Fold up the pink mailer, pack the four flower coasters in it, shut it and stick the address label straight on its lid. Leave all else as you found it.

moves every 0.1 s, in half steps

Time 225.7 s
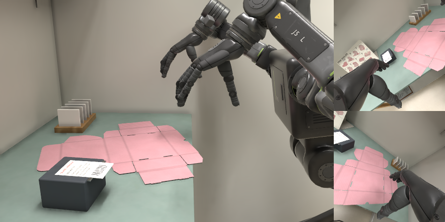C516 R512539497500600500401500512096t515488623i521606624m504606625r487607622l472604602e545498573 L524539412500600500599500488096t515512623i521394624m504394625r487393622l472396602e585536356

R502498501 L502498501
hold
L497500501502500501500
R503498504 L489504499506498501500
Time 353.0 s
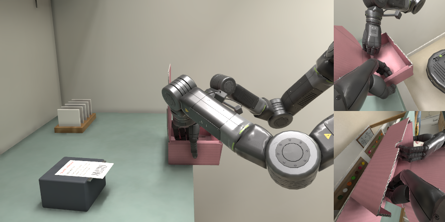C516 R515593502444576533464513408000t514541624i520554626m503550624r488548619l472551609e609585539 L520589455513599491495492400029t516472623i521429625m505428625r488409622l473430609e562563385

Lt500499500m499502500l500501500
L496502498497498501500t500499500l500501500
L497502496t500499500i500503500m500502500l500501500
L495502496497500501500t500499500m500502500l500501500
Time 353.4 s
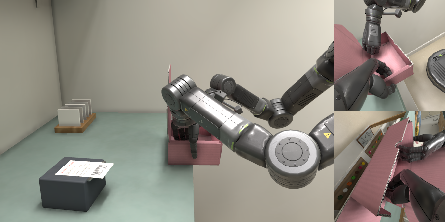C516 R515593502444576533464513408000t514541624i520554626m503550624r488548619l472551609e609585539 L520590454513599490496491401027t516471623i521429625m504428625r488409622l473431609e562563385

Lt500499500l500501500
L496502498498500499500i499503499m500503499l500501500
Lt500499500i499504499l500501500
hold
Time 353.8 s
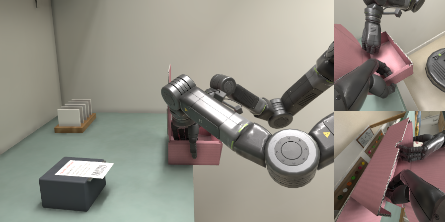C516 R515593502444576533464513408000t514541624i520554626m503550624r488548619l472551609e609585539 L520590454513598489496490401025t516470623i521430625m504429625r488409622l473432609e562562385

R498498499500500500500 L498500499m500502500
hold
Lt500498500i500502500m500502500l500501500
Lt500495499i500502500r500501500
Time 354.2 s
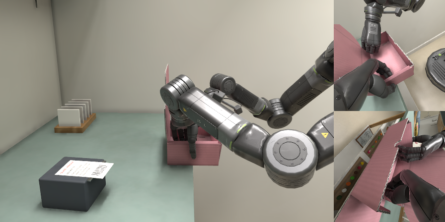C516 R514592502444576532464513408000t514541624i520554626m503551624r488549620l472551609e609585539 L519590454514598489496489401024t516471623i521432625m504430625r488409622l473432609e561562385

Lt500494499i500503500m500502500
Lt500493498i500504499m500503499l500501500
L504502495t500492498i500505499r500501500
L504502493497498501500t500491498i500506499m500504500l500501500
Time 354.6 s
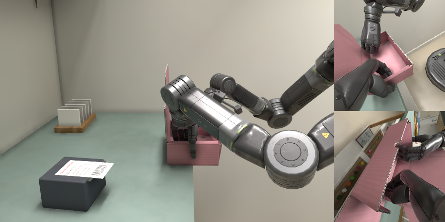C516 R514592502444576532464513408000t514541624i520554626m503551624r488549620l472551609e609585539 L519590454513598489496489401021t516468623i521433625m504431625r488410622l473433609e562563385

Lt501491498m500504500r500502500
Lt501491497i500507498m500505499l500501500
Lt501490497i500509498m500506498r500502500l500502500
L503500499t501489497m500506498r500502500
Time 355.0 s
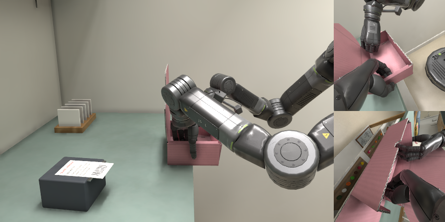C516 R514592502444576532464513408000t514541624i520554626m503551624r488549620l472551609e609585539 L519590453513598488497488401018t516466622i521434625m504433625r488412622l473435609e562563384

L503500499t502488496i500509498r500502500
Lt502487496i499509498r500502500
Lt502486495i499510497m500506498r500503500l499501500
Rt506538478r501498499 Lt502485495i499511497m500507498
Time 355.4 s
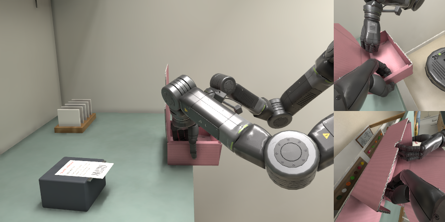C516 R514592502444576532464513408000t514541624i520554626m503551624r488549620l472551609e609585539 L520590453513598488497488401016t516465622i520435625m504434625r488415622l473436609e562563384

Lt502484494r500503500
Lt502483494i500512497r500503500
Lt502482493i500512496r500503500
Lt503481493m501507498r500504500
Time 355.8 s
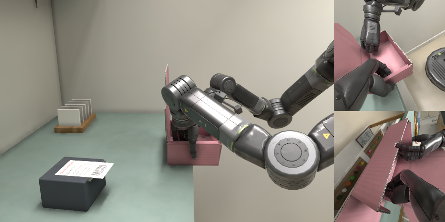C516 R514592502444576532464513408000t514541624i520554626m503551624r489550620l472551609e609585539 L520590453513598488497488401015t516465622i521436625m504434625r488418622l472436609e562563384

Lt503479492i500513495m501508497r500504499l500501500
hold
Lt503477491i499514496m500508497r500504499
hold
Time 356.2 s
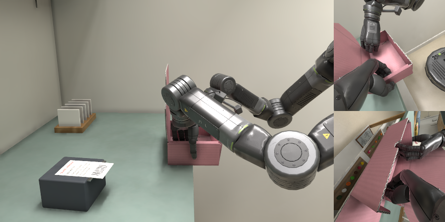C516 R514592502444576532464513408000t514541624i520554626m503551624r489549620l472551609e609585539 L520590453513598488497488401013t516464622i521436625m504435625r488423621l472437609e562563384

Lt503476490i499515495m500509497r500503500l500501500
Lt503475488i500517494m500510496r500503500
Lt503473488r500503500l500502500
Lt503473487i499518493m501510496r500503500
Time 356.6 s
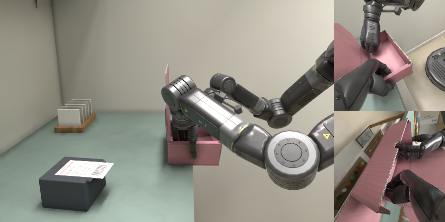C516 R514592502444576532464513408000t514541624i520554626m503551624r489549620l472551609e609585539 L520590453513598488497488401012t516463622i522437625m504436625r488427621l472439609e562563384

Lt503472487m501511496r500503500
Lt504471486i499519493r500503500
hold
Lt504470484i499520492r500503500
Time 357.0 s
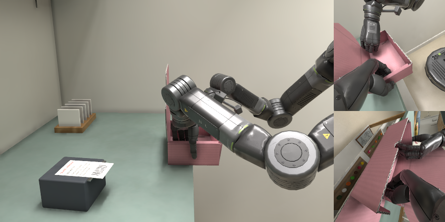C516 R514592502444576532464513408000t514541624i520554626m503551624r489549620l472551609e609585539 L520590453513598488497488401011t516463622i522437625m504436625r488430621l472439609e562563384

hold
Lt504468483m500512495r500504500
Li500521491
Lt505468482i500522491r500504500
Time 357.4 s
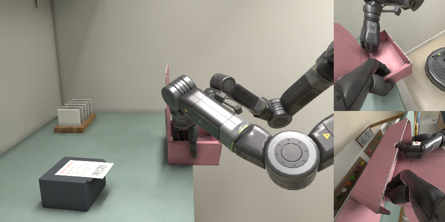C516 R514592502444576532464513408000t514541624i520554626m503551624r489549620l472551609e609585539 L520590453513598488496488401010t516462622i520437625m504436625r488434621l472439609e562563384

hold
Li500522491r500504499
hold
Rt505537478m502489494r500498499
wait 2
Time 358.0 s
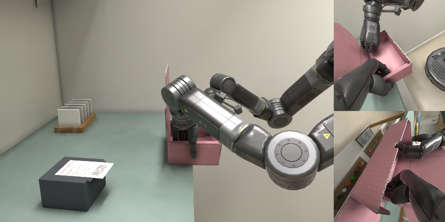C516 R514592502444576532464513408000t514541624i520554626m501551624r488549620l472551609e609585539 L520590453514598488496488401009t516461622i520438625m504437625r488436620l472439609e562563384

hold
hold
Lt505468483m501513494r500502500
L501496503
L501494503
hold
L502492501500500500500r500503499
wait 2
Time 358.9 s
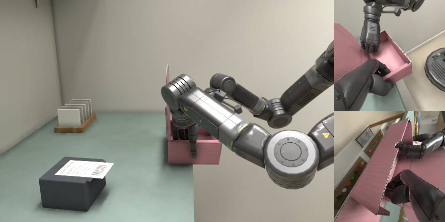C516 R514592502444576532464513408000t514541624i520554626m502551624r488549619l472551609e609585539 L520590453514598488496488401009t516461622i520438625m504437625r488437621l472439609e562562384

hold
L500494500
hold
L502494501
L502494501
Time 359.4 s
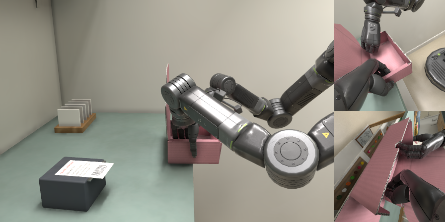C516 R514592502444576532464513408000t514541624i520554626m502551624r488549619l472551609e609585539 L520589453514598488496488401009t516461622i520438625m504437625r488437621l472439609e562562384

Rt504537478m503489493 Lt504469484
L500494500
hold
hold
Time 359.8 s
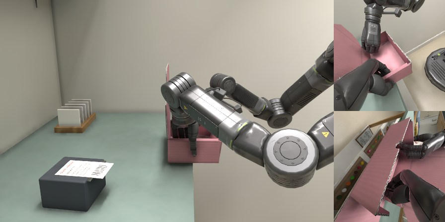C516 R514592502444576532464513408000t514541624i520554626m502551624r488549619l472551609e609585539 L520589453514598488496488401009t516461622i520438625m504437625r488437621l472439609e561562384

hold
L502500501
L502504501
L502508501
L502508501
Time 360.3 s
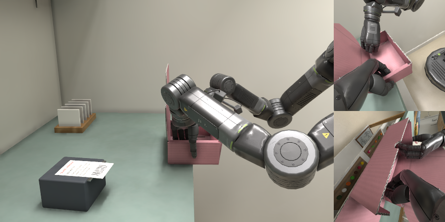C516 R514592502444576532464513408000t514541624i520554626m502551624r488549619l472551609e609585539 L520590453514598488496488401009t516462622i520438625m504437625r488437621l472439609e562562384

hold
hold
R502498496t502529485i499482492m503490494 Lt503471485i500519492m500512494
R503488495t500510497i500494498m501497499r500499500 Lt502479490i500515494m500509495r500501500
R504480493t500499500i499500500m500501500r500501500 Lt501485494i501512496m500508496
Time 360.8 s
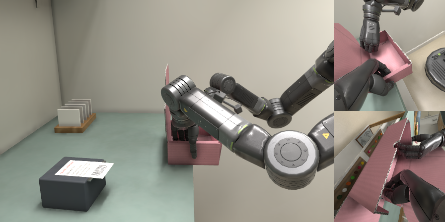C516 R514592502444576533464513408000t516540624i524554626m502550624r488548619l472551609e609585539 L520590453514598488496488401009t516462622i520438625m504437624r488437621l472439609e562563384

R505476489i497502500m499502500r500502500l500502500 Lt501489496i501509497m500506497r500500501
R517464484t499499500i499502500m499502500r500503500l500503500 Lt501491497i500507498m500505498
R530450479t499502499i499499499m500500499r500501500l500501500 Lt501492497i500505498m500504498
R533436478t499499500i499502500m500502500r500503500l500503500 Lt500493498i500504499m500503499
